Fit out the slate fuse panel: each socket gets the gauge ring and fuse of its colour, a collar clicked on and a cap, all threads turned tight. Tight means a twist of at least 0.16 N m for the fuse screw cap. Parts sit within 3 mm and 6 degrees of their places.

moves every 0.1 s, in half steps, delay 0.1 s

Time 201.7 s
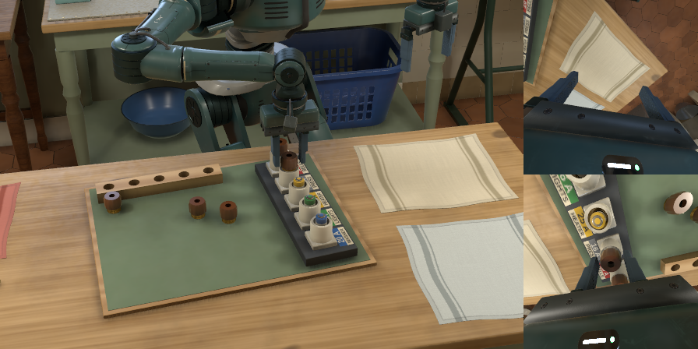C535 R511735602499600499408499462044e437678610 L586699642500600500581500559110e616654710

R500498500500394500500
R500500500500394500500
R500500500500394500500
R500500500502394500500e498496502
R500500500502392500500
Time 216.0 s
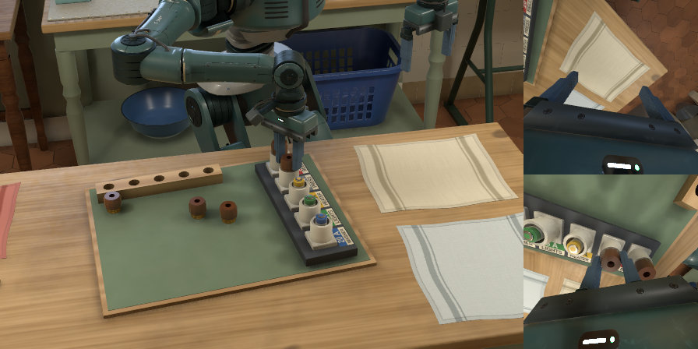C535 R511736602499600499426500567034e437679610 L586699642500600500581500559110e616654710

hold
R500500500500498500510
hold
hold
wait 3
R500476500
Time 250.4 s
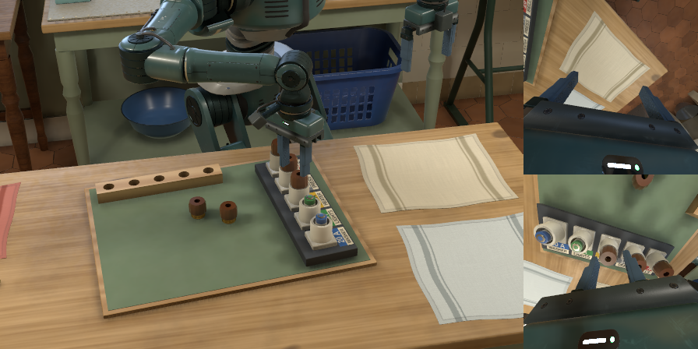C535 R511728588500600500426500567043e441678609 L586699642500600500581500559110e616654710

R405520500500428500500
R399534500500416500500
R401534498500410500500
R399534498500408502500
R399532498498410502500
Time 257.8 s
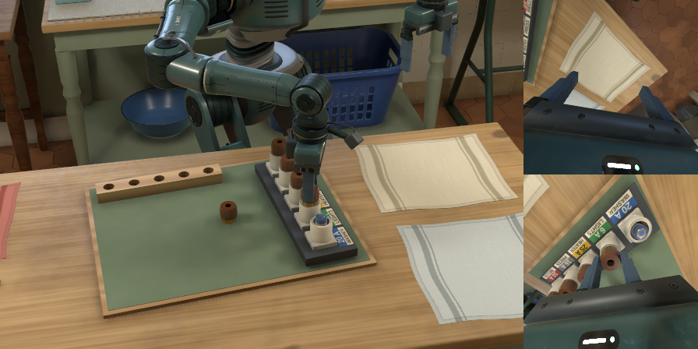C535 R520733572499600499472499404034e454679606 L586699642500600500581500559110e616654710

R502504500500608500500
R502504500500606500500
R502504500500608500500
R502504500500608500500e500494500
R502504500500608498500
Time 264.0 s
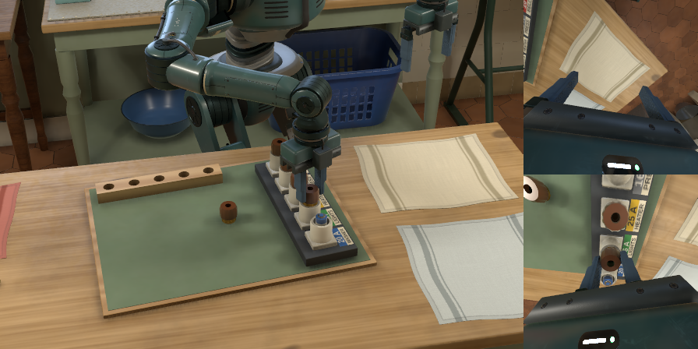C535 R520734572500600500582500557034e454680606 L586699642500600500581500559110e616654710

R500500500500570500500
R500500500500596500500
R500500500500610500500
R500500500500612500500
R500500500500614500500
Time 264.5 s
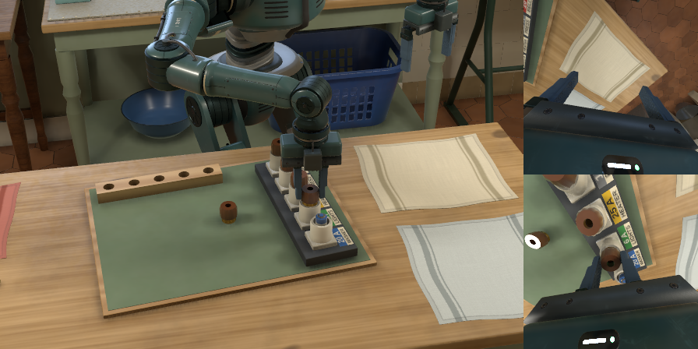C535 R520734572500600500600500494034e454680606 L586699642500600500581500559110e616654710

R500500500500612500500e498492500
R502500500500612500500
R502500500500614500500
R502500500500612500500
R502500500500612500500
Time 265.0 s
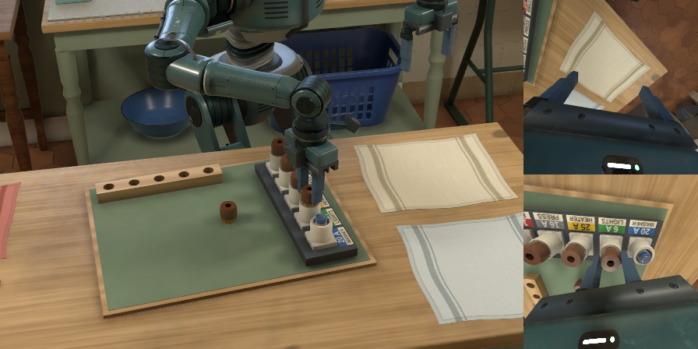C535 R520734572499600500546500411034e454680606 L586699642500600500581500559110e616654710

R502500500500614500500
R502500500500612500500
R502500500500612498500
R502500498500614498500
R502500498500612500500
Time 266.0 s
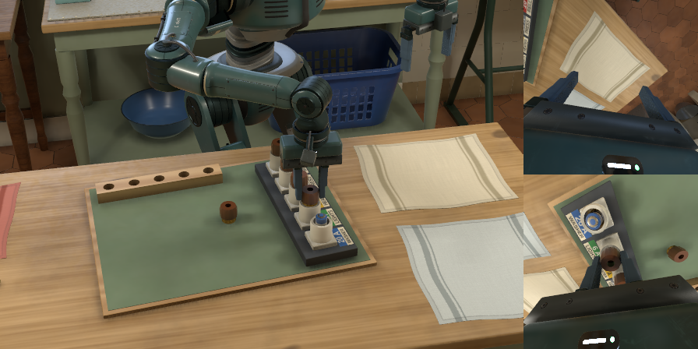C535 R520734572499600500400499499034e454681606 L586698642500600500581500559110e616654710

R500500498500614500500
R500500498500612500500
R500500498498612500500e498496500
R500500498498610500500
R500500498500590500500
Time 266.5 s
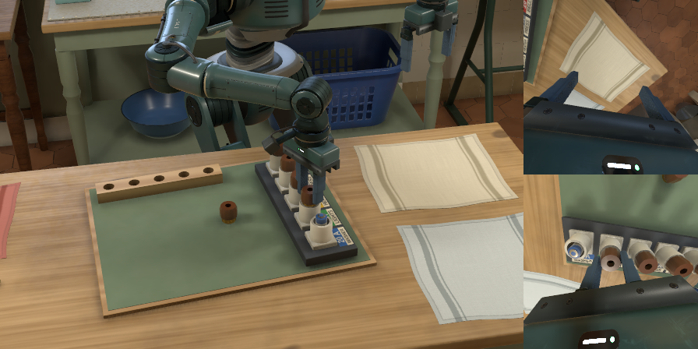C535 R520734572499600500447500585034e454681606 L586699642500600500581500559110e616654710

R500500498500564500500
R500500498498534500500
hold
R500500498500502500500
hold
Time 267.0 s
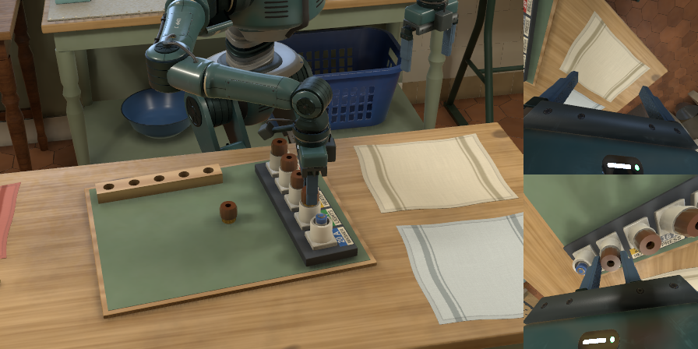C535 R520734572499600500494500600034e454681606 L586699642500600500581500559110e616654710

hold
R500500500500490500510
R500500500500476500500
R500500498500444500500
R500500500500412500500
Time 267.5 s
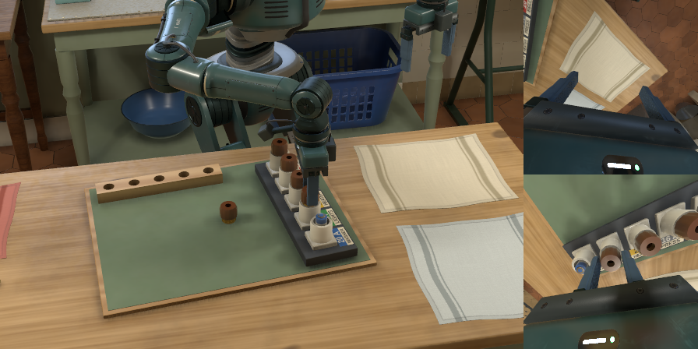C535 R520734572499600500487500599043e454681606 L586699642500600500581500559110e616654710

R500500502500398500500
R500500502500394500500
R500500500500394500500
R500500500500394500500
R500500500500394498500e496494500
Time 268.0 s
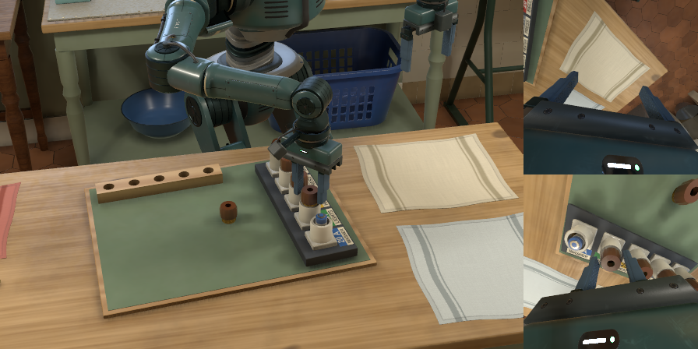C535 R520734572499600500411499545044e454681606 L586699642500600500581500559110e616654710

R500500500500392498500
R500500498498394500500
R500502500498396500500
R500500500500394500500
R500500500500394500500
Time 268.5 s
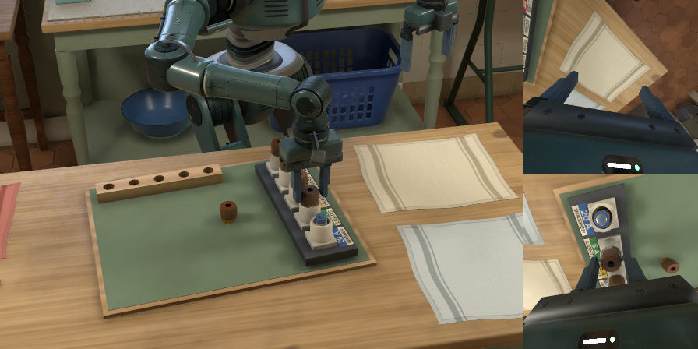C535 R520734572500600499408499460044e454681606 L586699642500600500581500559110e616653710

R500500500500392500500
R500500500500394500500
R500500500500394500500
R500500500500394500500
R500500500500392500500
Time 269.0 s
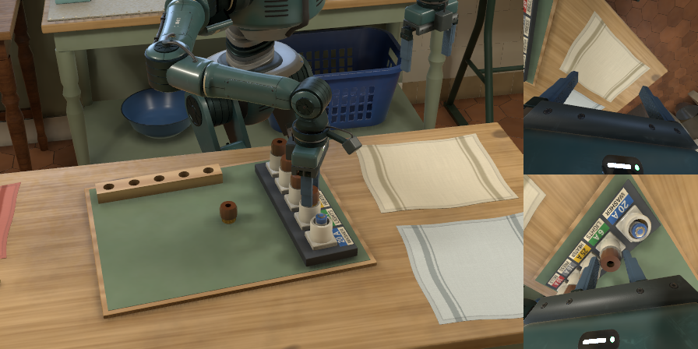C535 R520734572500600500480500402044e454681606 L586699642500600500581500559110e616653710

R500500500498394500500
R500500500498392500500
R500500500500396500500
R500500500500394502500e500492500
R500500500500394502500
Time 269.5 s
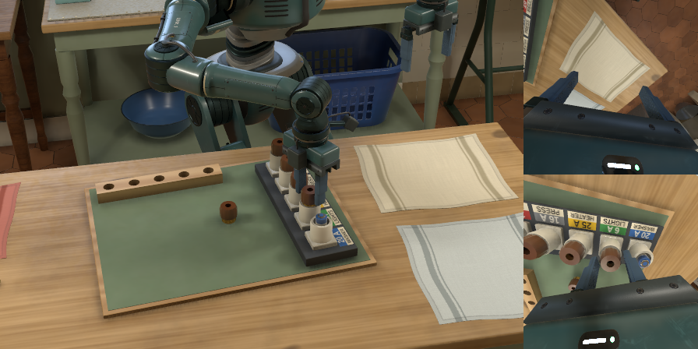C535 R520734572500600500576500435044e454680606 L586699642500600500581500559110e616654710

R500498500500392500500
R500500500500392500500
R500502500500392500500
R500500500500396500500
R500500500500418500500
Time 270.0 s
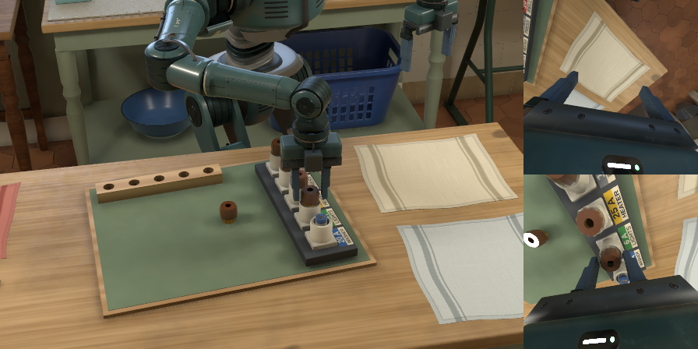C535 R520734572500600499599500517044e454680606 L586699642500600500581500559110e616654710

R500500500500444500500
R500500500500470500500
hold
hold
R500500500500500500460
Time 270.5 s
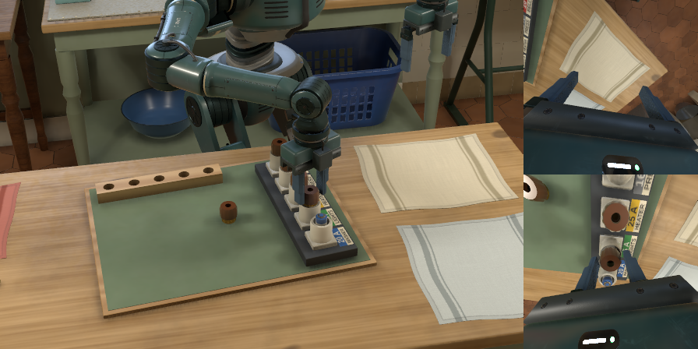C535 R520734572500600500581500558044e453680606 L586699642500600500581500559110e616654710

R500500500500500500460
R500500500500500500460
R500500500
R500500500500504500500
R500500500500518500500
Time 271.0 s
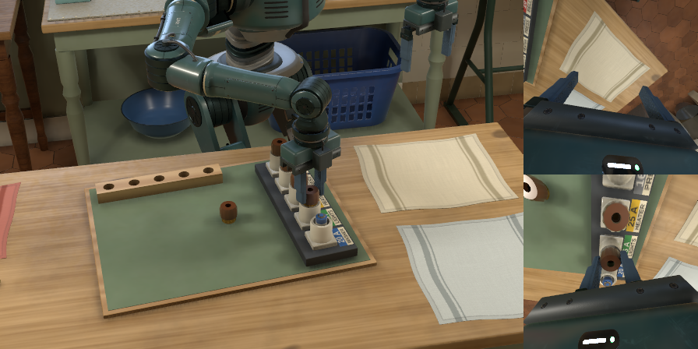C535 R520734572500600500581500558034e453680606 L586699642500600500581500559110e616654710

R500500500500538500500
R500500500500570500500
R500500500500598500500
R500500500500610500500e500496500
R500500500500612500500
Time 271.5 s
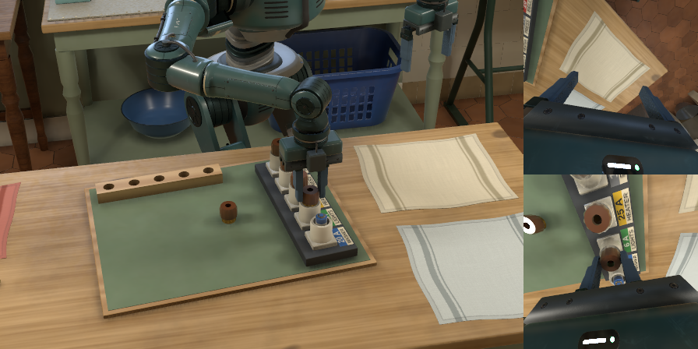C535 R520734572500600499599500514034e453681606 L586699642500600500581500559110e616654710

R500500500500612500500
R500500500500612500500
R500500500500612500500
R502500500500612500500
R502500500500614498500e498498500
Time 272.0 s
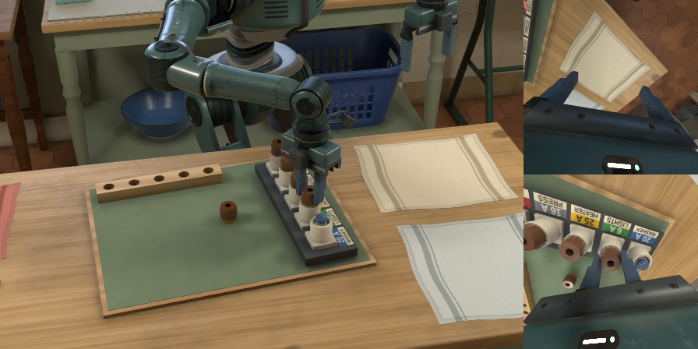C535 R520735572499600499564500423034e454681606 L586699642500600500581500559110e616654710

R502500500500614498500
R502500500500614500500
R502500500500612498500
R502500500500612498500
R502500498500614500500
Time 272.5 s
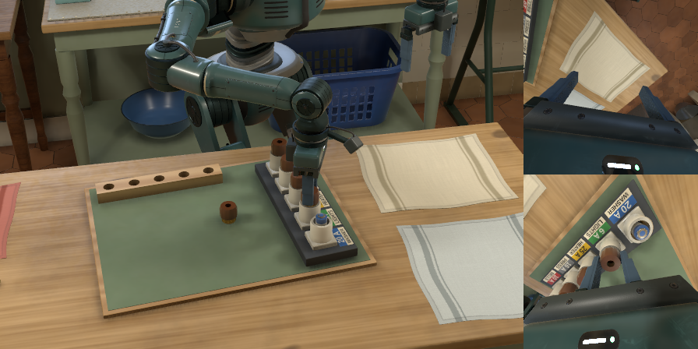C535 R520735572499600500458499409034e454681606 L586699642500600500581500559110e616654710

R502500498500612500500e502496500
R502500498500614498500
R502500498500614500500
R502500498500612500500
R502500498498612498500
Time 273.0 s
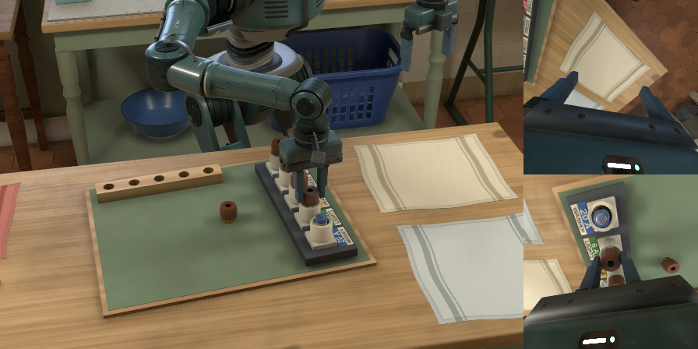C535 R520735572499600500402499479034e454681606 L586699642500600500581500559110e616654710

R500500498498614500500
R500500498500614500500
R500500498500612500500
R500500498500612500500e498492500
R500500498500610500500
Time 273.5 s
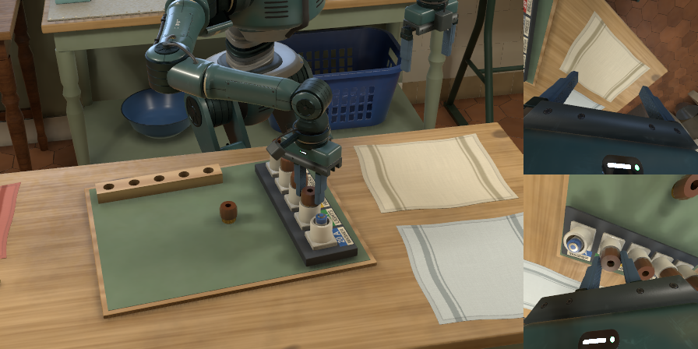C535 R520735572499600500431500572034e454682606 L586699642500600500581500559110e616654710

R500500498500592500500
R500500498500564500500
R500500498500534500500
hold
hold
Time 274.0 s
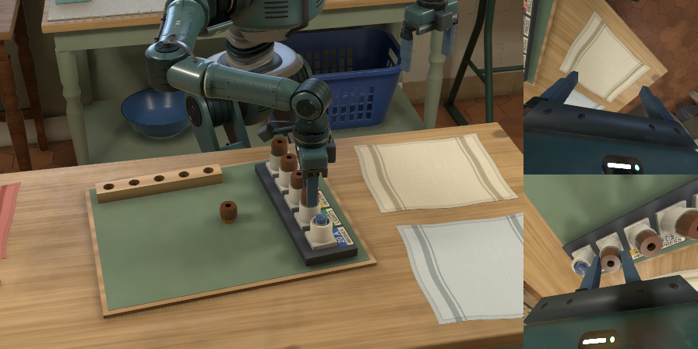C535 R520735572500600500493500600034e454681606 L586699642500600500581500559110e616654710

R500500500500500500500
hold
hold
R500500500500490500510
R500500498500476500500
R500500500500444500500
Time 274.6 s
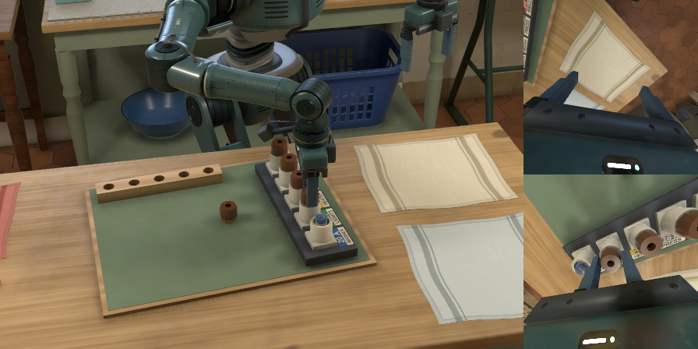C535 R520735572500600500490500599041e454681606 L586699642500600500581500559110e616654710

R500500500500414500500
R500500500500398500500
R500500500500394500500
R500502502500392500500
R500500500498392500500
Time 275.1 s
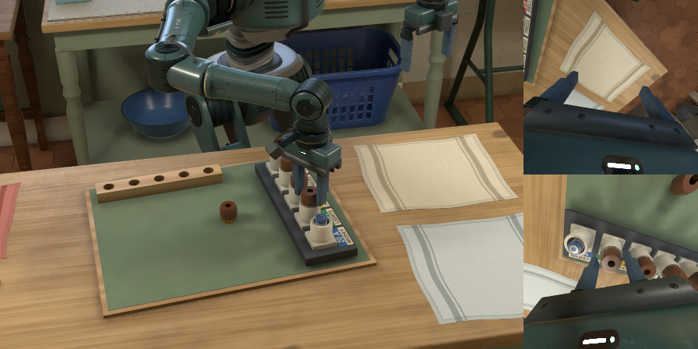C535 R520735572500600500421500561044e454681606 L586699642500600500581500559110e616654710

R500500500498394500500
R500500500500396500500
R500500500500394500500
R500500500500392500500
R500500500500394500500
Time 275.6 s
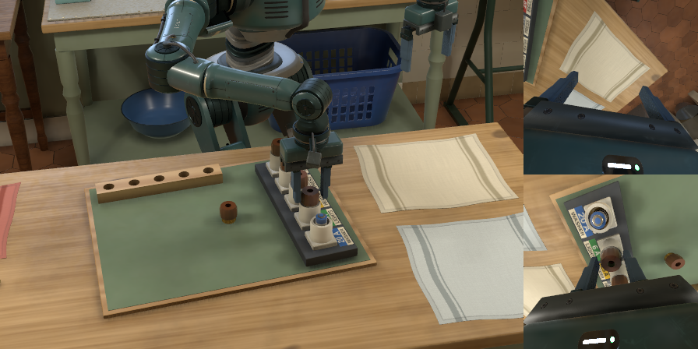C535 R520735572500600500405499469044e454681606 L586699642500600500581500559110e616654710

R498500500500392500500
R500500500500396500500e498492500
R500500498500394500500
R500500498500394500500
R500500500500394500500
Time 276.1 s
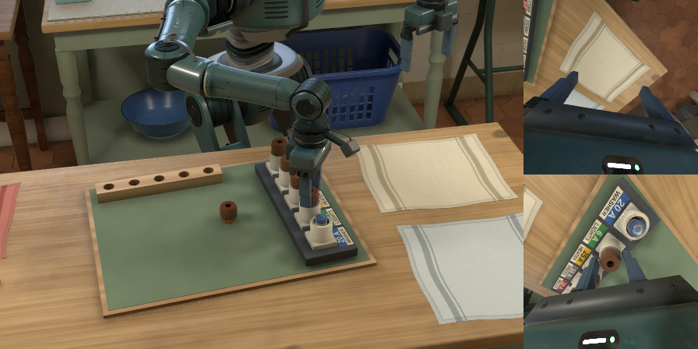C535 R520735572500600500472500404044e454680606 L586699642500600500581500559110e616654710

R500500502500394500500
R500500500500394500500
R500500500500394500500
R500500500500396500500
R500500500500394500500
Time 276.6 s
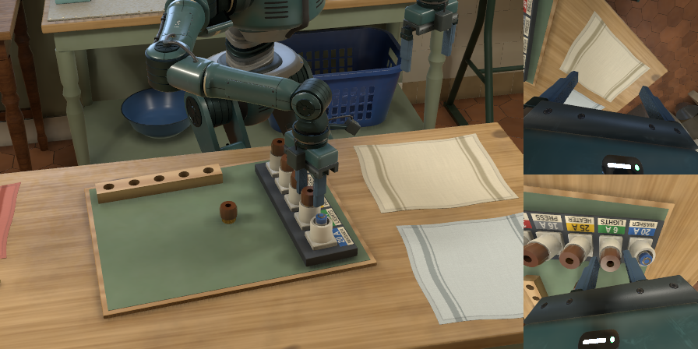C535 R520735572500600500569500428044e454681606 L586699642500600500581500559110e616654710

R500500500500392500500
R500500500500394500500
R500500500500396500500
R500500500500394500500e498490500
R500500500500396500500
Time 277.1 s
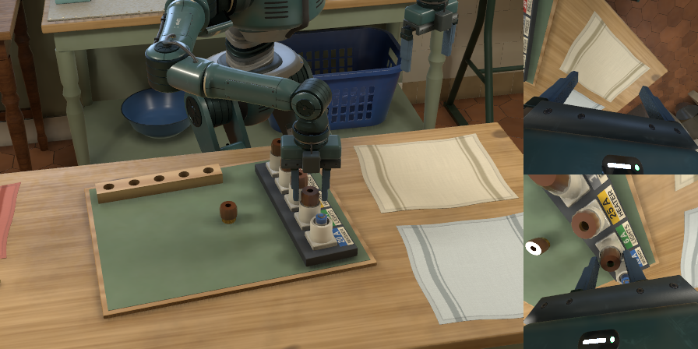C535 R520735572500600500600500507044e454681606 L586699642500600500581500559110e616654710

R500500500500418500500
R500500500500444500500
R500500500500470500500
hold
R500500500500498500500
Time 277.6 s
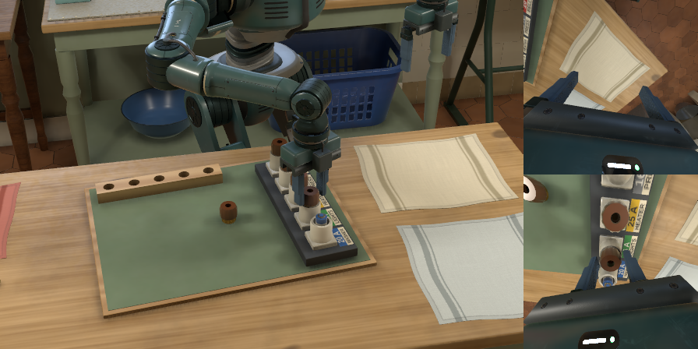C535 R520735572500600500582500558044e454680606 L586699642500600500581500559110e616654710

hold
hold
R500500500500500500460
R500500500500500500460
R500500500500500500460
hold
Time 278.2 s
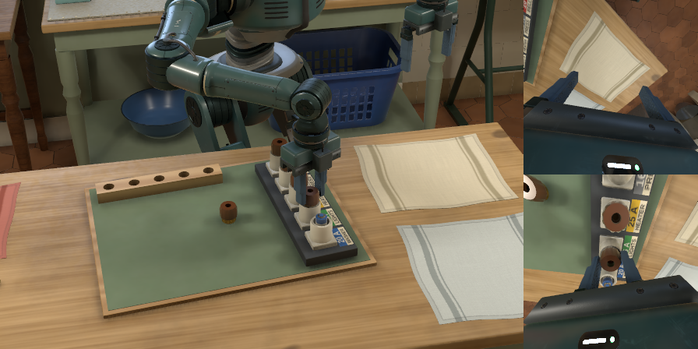C535 R520735572500600500581500558035e454680606 L586699642500600500581500559110e616654710

R500500500500504500500
R500500500500518500500
R500500500500538500500
R500500500500568500500
R500500500500594500500
